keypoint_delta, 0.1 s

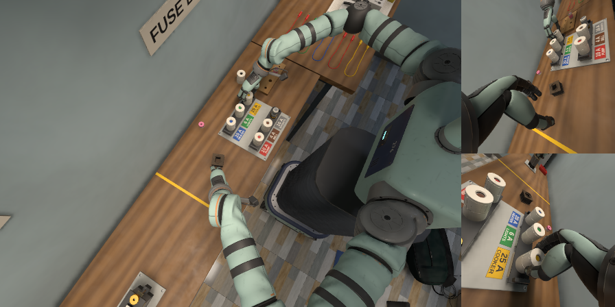R 87 786 488, 1 100 1, -83 1 -56, 28, tips 12 18 104, 18 59 105, 4 59 105. L -20 708 123, 0 100 0, 33 0 -95, 46, tips 13 -10 104, 18 -69 105, 4 -69 105. Base. Camera 860, 2 95 30, 100 -2 0

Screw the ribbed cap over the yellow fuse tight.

R501501500492499476505499519t502524493i499484496m501490497 L500500500500500500500500500t500500500i500500500m500499500
